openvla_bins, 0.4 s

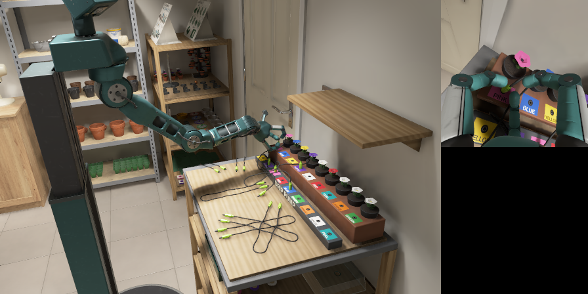R 277 -28 1643, 82 38 43, 30 35 -89, 28, tips 0 -22 136, 21 12 134, -18 10 136. Base. Camera 808, -5 -90 -43

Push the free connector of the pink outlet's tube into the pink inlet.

120 129 126 128 128 128 54 128 128 128 128 128 130 127 129 129 128 128 128
